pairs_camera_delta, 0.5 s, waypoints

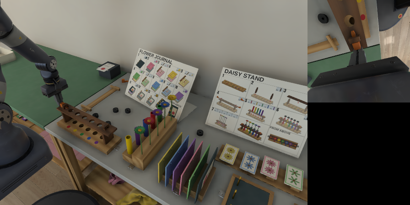R -480 2 1030, -1 79 61, -54 51 -67, 4. Base. Camera 727, -2 -80 -60

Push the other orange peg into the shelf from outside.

position x=+8 y=-36 z=+10 rotation rx=+2.3 ry=+3.3 rz=+3.4 grip=+3
